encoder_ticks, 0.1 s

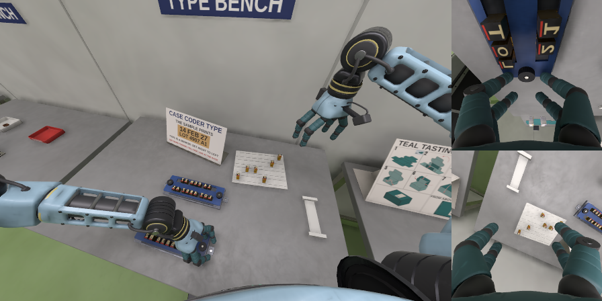R joints 105 73 -85 109 -79 107 122, 422 -336 315, 0 0 -100, -10 100 0, 87, tips 19 -52 131, 19 51 131, -19 52 131, -19 -52 131. L joints 87 40 -124 131 -103 41 60, 238 34 48, -22 -40 -89, 88 -48 0, 40, tips 19 28 131, 19 -28 131, -19 -23 130, -19 23 131. Torso joints 782. Base. Camera 132 -14 620, 66 -11 -74, -17 -99 0
3247,2879,1083,3286,1148,3266,3436,87,19,-52,131,19,51,131,-19,52,131,-19,-52,131,3043,2501,635,3539,880,2512,2731,40,19,28,131,19,-28,131,-19,-23,130,-19,23,131,782,0,0,2048

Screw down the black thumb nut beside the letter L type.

3248,2878,1083,3285,1148,3267,3436,87,19,-52,131,19,52,131,-19,52,131,-19,-52,131,3016,2536,642,3578,739,2513,2951,35,18,25,131,19,-25,131,-19,-24,131,-19,24,130,781,0,0,2048
